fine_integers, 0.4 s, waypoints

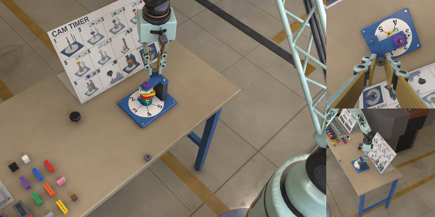R 707 -14 950, 0 0 -100, 54 84 0, 23. Camera 85 585 1860, 41 -43 -80, -68 -73 5
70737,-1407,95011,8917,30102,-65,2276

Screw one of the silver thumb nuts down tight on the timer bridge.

70620,-1382,95024,18469,25431,-27,1333
